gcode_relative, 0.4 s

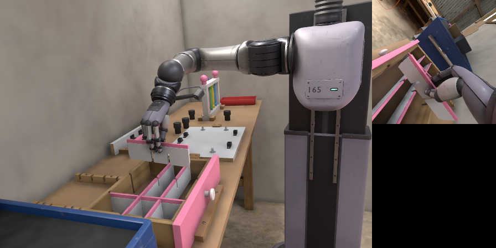R 404 -346 916, 8 -5 -100, 99 8 7, 1, tips 13 30 104, 20 45 105, 6 44 106, -8 35 49. Base. Camera 884 31 1135, -82 -50 -27, -49 86 -10

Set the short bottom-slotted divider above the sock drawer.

G91 G1 X6.9 Y11.7 Z-14.2 A0.0 B0.1 C6.2 S0.0
M100 (thumb) 1.1 0.1 -0.4
M100 (middle) -0.3 -0.9 -0.5
